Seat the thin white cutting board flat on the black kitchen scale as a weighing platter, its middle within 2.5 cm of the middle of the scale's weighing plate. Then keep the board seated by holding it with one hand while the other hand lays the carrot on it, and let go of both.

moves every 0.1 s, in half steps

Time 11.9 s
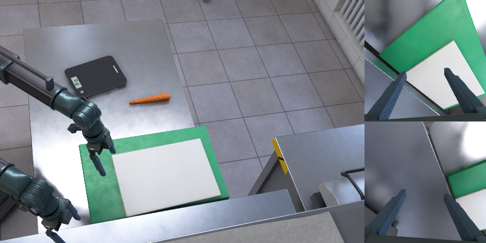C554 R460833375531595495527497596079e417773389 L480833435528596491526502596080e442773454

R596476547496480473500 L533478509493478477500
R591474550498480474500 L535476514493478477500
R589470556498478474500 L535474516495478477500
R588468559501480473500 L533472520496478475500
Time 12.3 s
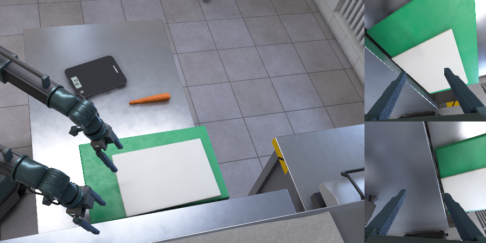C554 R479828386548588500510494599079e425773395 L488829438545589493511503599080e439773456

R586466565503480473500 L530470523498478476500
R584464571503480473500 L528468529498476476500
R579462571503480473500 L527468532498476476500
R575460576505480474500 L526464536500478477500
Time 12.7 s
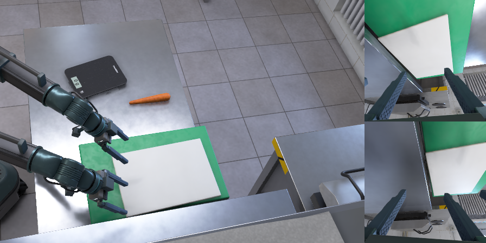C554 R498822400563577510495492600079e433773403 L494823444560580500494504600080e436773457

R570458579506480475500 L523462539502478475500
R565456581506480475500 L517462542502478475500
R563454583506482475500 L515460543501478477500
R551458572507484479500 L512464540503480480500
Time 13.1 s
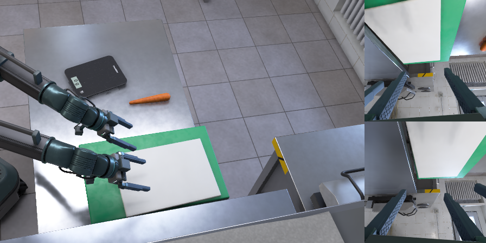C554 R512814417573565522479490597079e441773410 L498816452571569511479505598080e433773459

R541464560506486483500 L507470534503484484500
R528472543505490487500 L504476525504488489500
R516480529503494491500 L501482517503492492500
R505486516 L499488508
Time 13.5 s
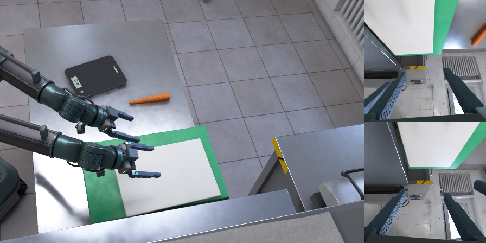C554 R518810426576558529472489595079e445773415 L499813457575563518472505596080e431773460

L499492504501498498500
R497494501
hold
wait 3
R498502499e503506497 L498502499e500506500
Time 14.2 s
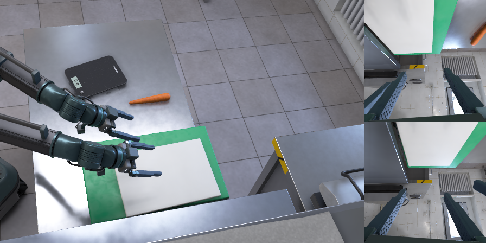C554 R518809426576558529472489595079e445773415 L500813457575563519472505596080e431773459

R498512499e503518497 L498512499e500518500
R497526501e503530497 L498526499e500530500
R497538501e503540499 L497538501e502540501
R497548501e504546499 L497548501e504546501
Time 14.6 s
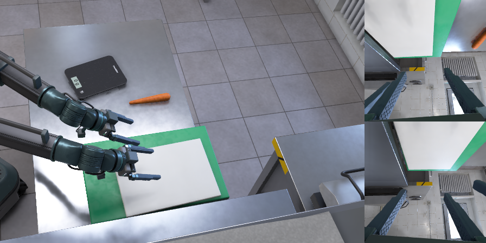C554 R517816426576558529472489595079e445778415 L500820457575563519472505596080e431778459

R498554499e509546499 L497554501e506546500
R497552501e507546498 L498554499e506546500
R497546501e504544499 L498548499e503544499
R497546501e503544499 L497546501e502544501
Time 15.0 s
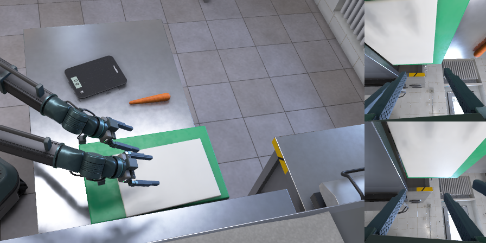C554 R517827426575559529472489595079e446788415 L500830457574564519472505596080e432788459

R498546499e503544497 L497546501e502544501
R498546499e503546497 L498546499e502546501
R498548499e503546497 L498548499e503546499
R498546499e503546497 L498546499e503546499
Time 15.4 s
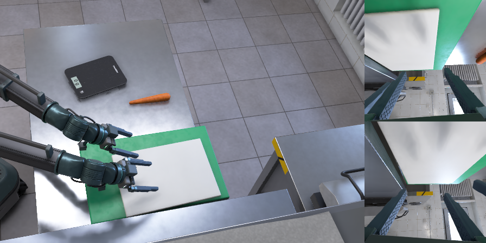C554 R518837426575559529472489595079e446798415 L500840457574564519472505596080e432798459

R498544499e503544497 L497546501e502544501
R497544501e503546499 L497546501e502546501
R497546501e503546499 L497546501e502546501
R497546501e504546499 L498546499e503546499
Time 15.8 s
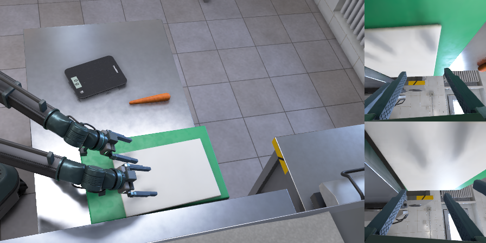C554 R517847426575559529472489595079e446808415 L499850458574564519472505596080e432808460

R498546499e503546497 L498544499e503546499
R498538499e501544496 L498538499e498544499
R498528499e499540496 L498528499e496540499
R497514501e501524498 L498516499e498524499
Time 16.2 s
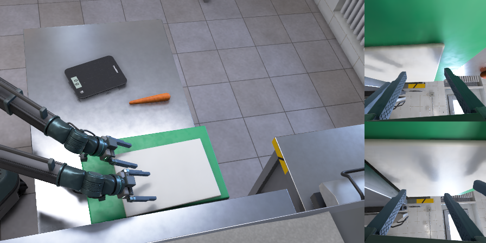C554 R517855426576558529472489595079e445818415 L500858457575563519472505596080e431818459

L497502501
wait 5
R498496499 L498496499
R498498499 L498498499
R498500499 L498500499
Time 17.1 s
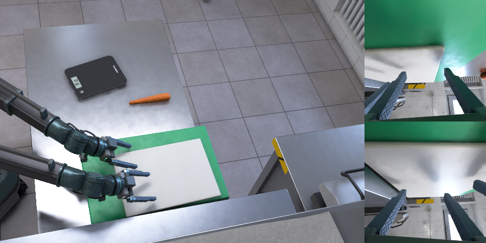C554 R517856426576558529472489595079e445819415 L499859457575563519472505596080e431819459

R499502502 L497502501
R498504499 L497504501
R498502499 L498504499
R498504499 L498504499
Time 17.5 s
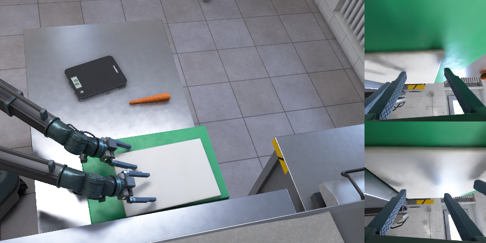C554 R517857426576558529472489595079e445821415 L499860457575563519472505596080e431821459

R497504501 L498504499
R497506501 L497504501
R500494500e503498499 L497496501e503498499
hold
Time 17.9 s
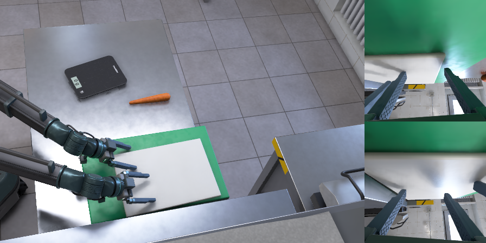C554 R517858426576558529472489595079e445822415 L499861457576562518472506596080e431822460

hold
hold
hold
L498498499499500502500
L498502499499500504500
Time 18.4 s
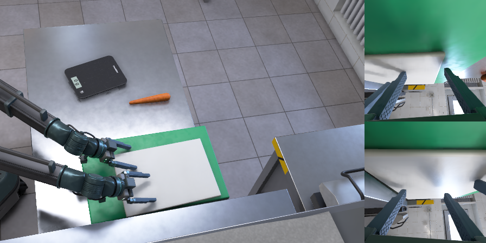C554 R518858426576558529472489595079e446821415 L499861457575563519472506596080e431821459

L493502502
L488502504
L475502506
L463502509
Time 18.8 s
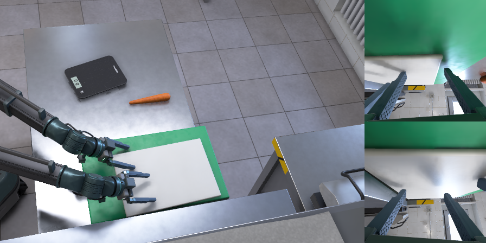C554 R518858426576558529472489595079e446821415 L497861458575564518472507596080e429821460

L452500511
L446500511
L441500512
L441502512
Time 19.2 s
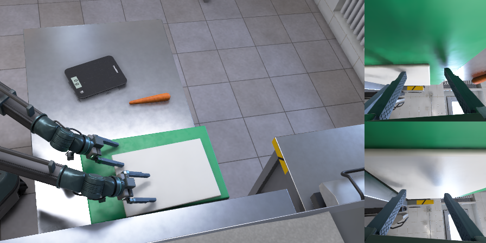C554 R518858426576558529472489595079e446821415 L486861460575563518472507596080e419821463

L443502512
L441502512
L447500512
L455496508
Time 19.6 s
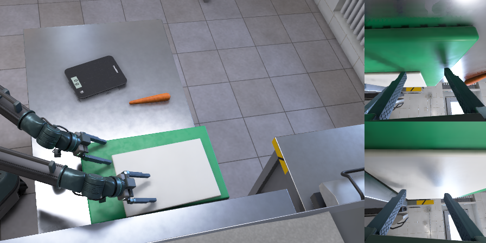C554 R518858426576558529472489595079e446821415 L475862462575564518472506596080e408821466

L468498506
L480498504
hold
hold
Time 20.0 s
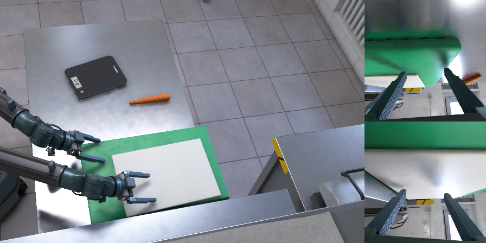C554 R518858426576558529472489595079e446821415 L470862463574564518472505596080e404821467

L497496501
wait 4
L496496501
hold
hold
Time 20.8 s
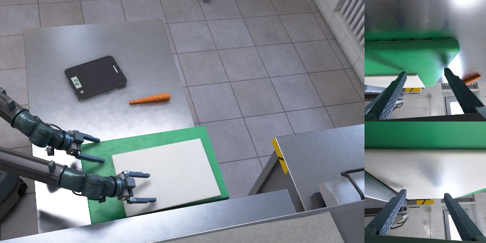C554 R518858426576558529472489595079e446821415 L470862463574564518472505596080e403821467

hold
L509488499501500496500
L523482495503500492500
L550480490503500491500
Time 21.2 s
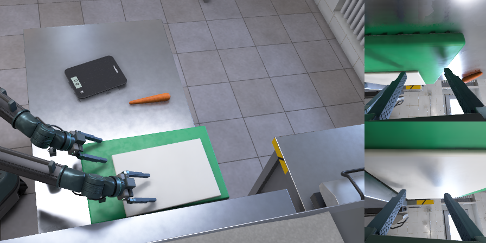C554 R518858426576558529472489595079e446821415 L472861463576562519472505596080e405821466

L574482487503500492500
L589488486
L589494486
L579504487499500504500
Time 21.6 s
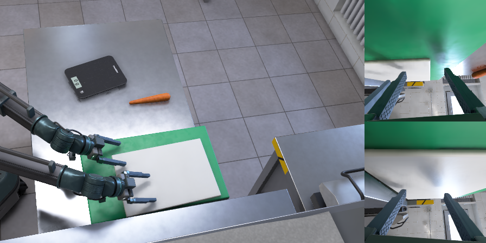C554 R518858426576558529472489595079e446821415 L492859459578560520472505596080e420821462

L567512489497500508500
L538512494497502509500
L514508496497502508500
L499506502
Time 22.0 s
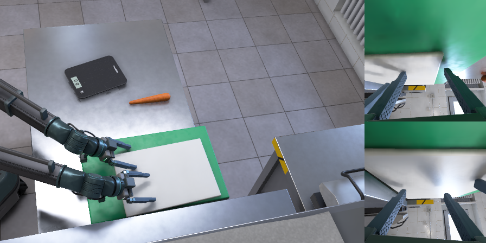C554 R517857426576558529472489595079e446821415 L499861458575564518472506596080e431821460

hold
hold
hold
L495504502
L492506504502500505500
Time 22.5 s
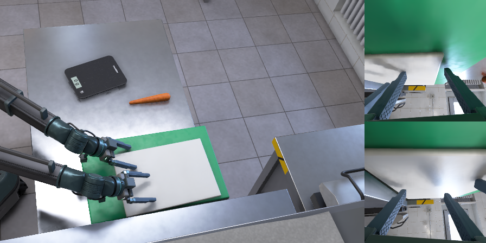C554 R517857426576558529472489595079e446821415 L499861458575564517472507596080e431821461

L485506506
L480506508
L481506506
L483506507
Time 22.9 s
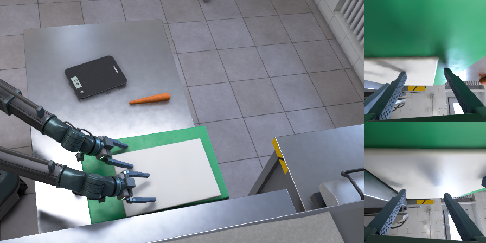C554 R517857426576558529472489595079e446821415 L496861458575564516473508596080e428821462

L488506504
hold
hold
hold
R500494500 L499500504
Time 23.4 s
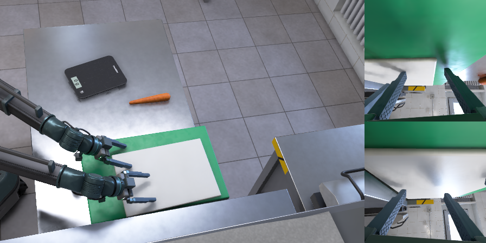C554 R517857426576558529472489595079e446821415 L495861459575564516473508596080e427821462

R500482500e500482500 L499488504e506482494
R498466499e500468500 L499470504e506468494
R496454501e500460500 L497458503e504460495
R496458501e500466500 L496462501e501466496
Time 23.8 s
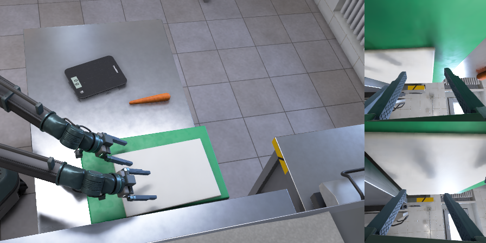C554 R517851426576558529472489595079e445816415 L495856459574565517472506596080e428816462

Re502482501 L498478499e501482496
L498492499
hold
hold
R497494501
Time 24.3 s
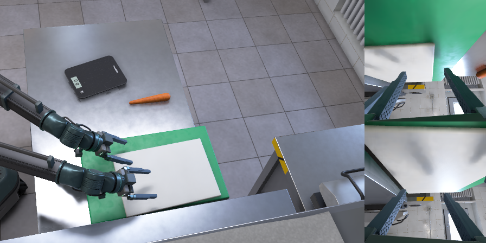C554 R518850426576558529472489595079e445814415 L495855459574565518472505596080e428814462

hold
L497502501499500504500
L497510501497500509500
L499518502495500513500
L500522500496500518500
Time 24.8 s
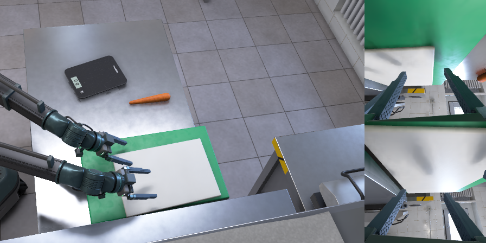C554 R517850426576558529472489595079e445814415 L495858459570570516472505596080e430814462

L500520500497500516500
L498514499495502513500
L497510501497502509500
L497506501497500508500
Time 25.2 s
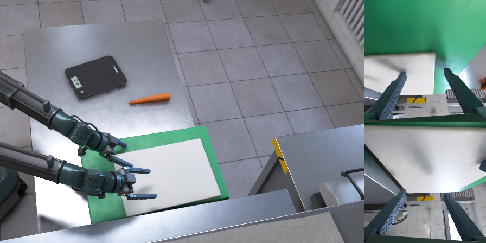C554 R517850426576558529472489595079e445813415 L495861459563576514472506596080e434813463

L495506502
L490504503
L484504505
L475504504
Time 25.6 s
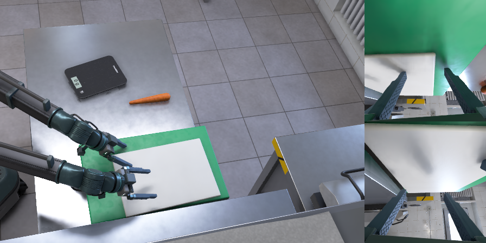C554 R517850426576558529472489595079e446813415 L495862459563577512472508596080e433813464

L475504506
L477504507
hold
hold
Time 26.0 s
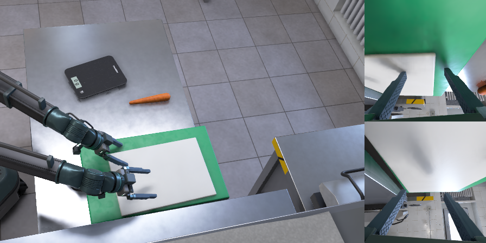C554 R517850426576558529472489595079e445813415 L491862460563577512472508596080e430813465

L495504502
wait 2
L490504503
R497498501 L485502506
R496500501499500502500 L474502508
R493502502 L465502509
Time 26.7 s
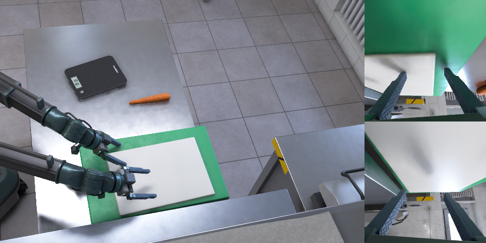C554 R517850426576558529472489595079e445814415 L489862460563577512472508596080e428814466

R492504504501498504500 L454504510
R490506505500498506500 L447504512
R490508503498500506500 L440504514
R488508504498500506500 L440502515
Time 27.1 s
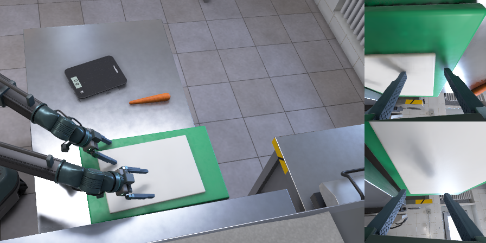C554 R515852427574561529472488595079e445813416 L479862462563577512472508596080e419813468

R488508504498498506500 L440502515
R488508504497498508500 L440504514
R487510506497500508500 L440504514
R485510506497500508500 L442504514
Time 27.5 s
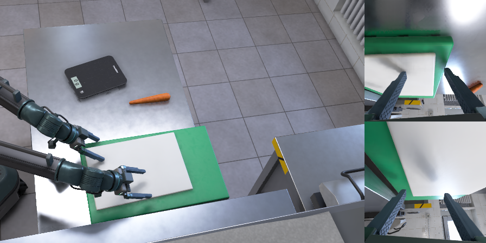C554 R513854428571565529472488595079e445813417 L468862465563577512472508596080e408813471

R486508504498500506500 L449504512
R489508502498498506500 L456504510
R490508505498498506500 L468504508
R492506504 L479502506
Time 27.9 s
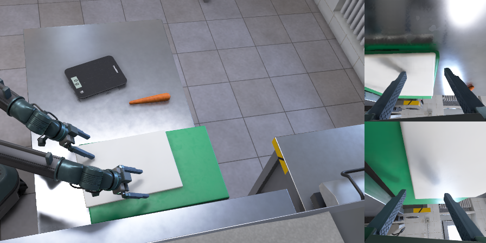C554 R511856428567568529472488595079e444813418 L460862466563577512472508596080e400813473

R495502502499500504500 L488496504506500500500
R496502501 L494488504508500494500
R497502501499500504500 L515484505505500491500
R497504503498500506500 L542484506499500491500
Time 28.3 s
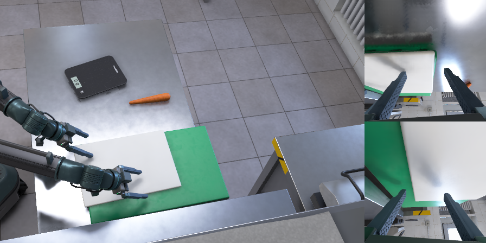C554 R510858429566570528472488595079e444813418 L460860467566574514472507596080e398813473

R499508502497498508500 L571490509496500494500
R497508501497498508500 L587494513494500498500
R497506501497500508500 L582498513496500501500
R497506503497500508500 L566502510495502502500
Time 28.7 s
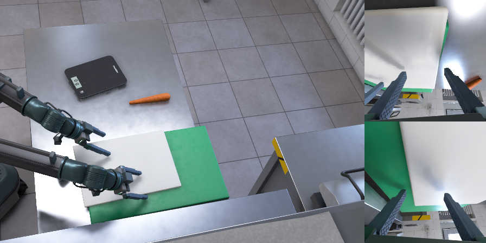C554 R510860429562574527472488595079e447814419 L476860469567573512472510595080e413814475

R497504503498498506500 L540504505496502505500
R497502503499498504500 L518504502496500505500
L504502499499500504500
L500498500
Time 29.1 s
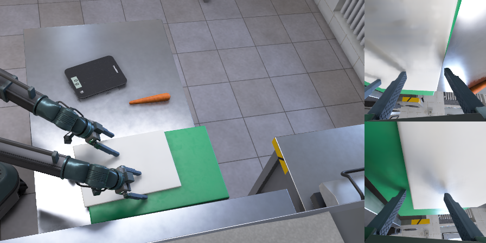C554 R510862429559576527471488595079e448814419 L482861470564576510472512595080e420814476

hold
hold
hold
R494496506500502500500 L500496494
R487496513 L502496488
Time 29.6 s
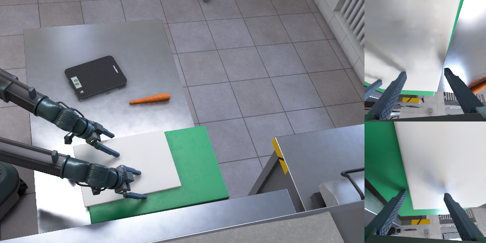C554 R509862430559576526472489595079e448814420 L483861469564576510472512595080e420814476

R485496518 L506496483
R488496517 L506494481
R488496523501498503500 L510494476
R486496529 L511492474
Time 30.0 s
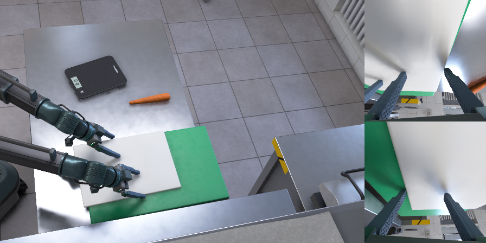C554 R508862430560576524473490596079e446813422 L483862468563576513470509595080e422813473

R485496531 L512492472
hold
L509492473
hold
L509490473
R487486533e497490516 L509480473e505490491
R487470532e497474516 L509464473e505474491
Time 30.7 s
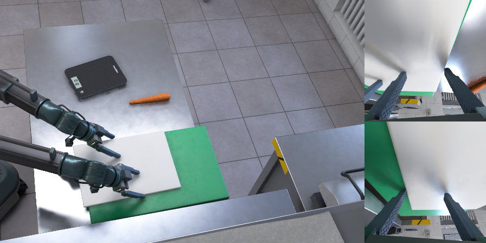C554 R508861430560577524473491596079e446813422 L483861468563577513469509595080e422813473

R487454532e497460516 L509450473e505460491
R485452531e497458516 L509446473e505458491
R485460531e497464516 L509454473e505464491
R485476531e497482516 L509472473e505482491
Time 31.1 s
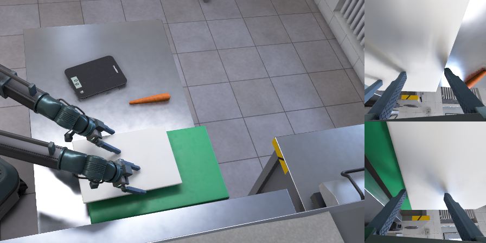C554 R508853430560577524473491596079e446805422 L483853468563577513469509595080e422805473

R487490532
hold
hold
hold
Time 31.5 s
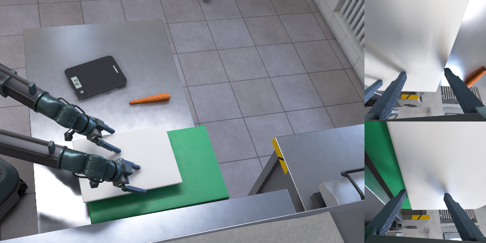C554 R508852430560577524473491596079e446804422 L483852468563577513469509595080e422804473

R483496537508500503500 L509490480496508494500
R481496544 L506490487496510494500
R477496556505502504500 L504490499495512496500
R471494566505504504500 L504490512495514496500
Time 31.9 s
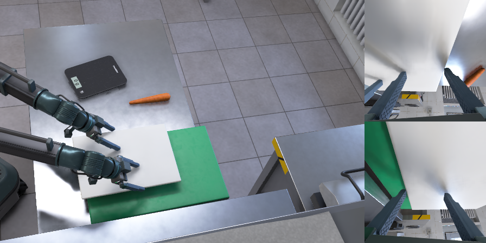C554 R507853433561576522476491597079e444804425 L483853472563576511472509596080e421804476

R466494581507508504500 L500490530495518496500
R460494594507512504500 L498488544495520496500
R455496607508514503500 L496490560495524496500
R451496619508516503500 L495490572495526496500
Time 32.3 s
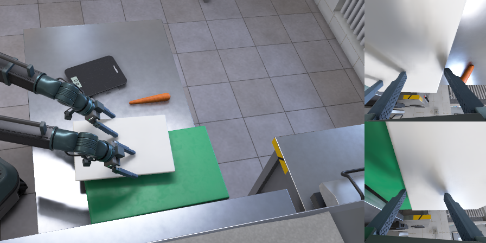C554 R501852447563576515487491599079e437804439 L481853488564577504483509598080e418804492

R446498627508518503500 L492490580495526496500
R445496629508520503500 L493488582495526496500
R446496634508520503500 L493488584495528496500
R446498634508520503500 L493488584495528496500
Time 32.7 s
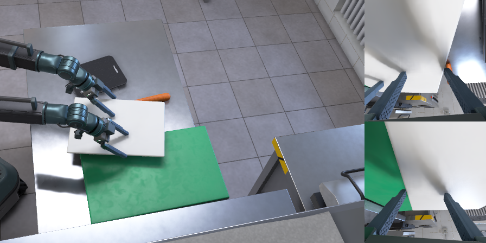C554 R492852467565576504503492600079e427804462 L478853510564577493500509600080e414804516

R446498634509518503500 L491490582495526496500
R445498636509518503500 L489490583495526496500
R447498636508520501500 L488490580494526498500
R449498639508520501500 L487490582494528498500
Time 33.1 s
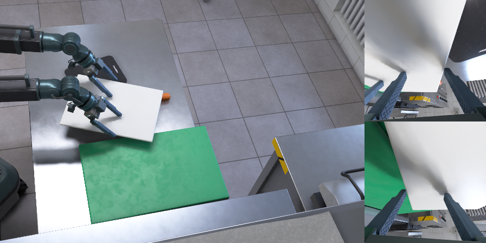C554 R482852488564576493520492598079e418804485 L476852533562577483516509598080e412804539

R449498637508518501500 L486490580494528498500
R449498637510518501500 L484490579494528498500
R451498638509520499500 L484490577494526498500
R453498638509520499500 L482490576494526500500
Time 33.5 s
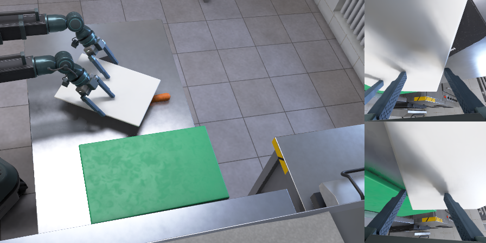C554 R472852510562576482536492593079e410804510 L473852555559576473532509594080e412804562

R454498634509518499500 L480490571494528500500
R458498629509516499500 L480490565494526500500
R464498619509514499500 L481490557494524500500
R470498606509512499500 L481490544494522500500
